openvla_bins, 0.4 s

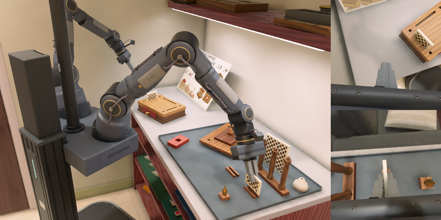R 306 236 1003, 19 98 -8, -93 15 -34, 6. L -190 -236 1728, 49 78 38, -4 46 -89, 0. Base. Camera 707, 1 -91 -42

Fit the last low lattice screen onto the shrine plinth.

128 121 125 128 128 128 1 128 128 128 128 128 128 0 128 128 128
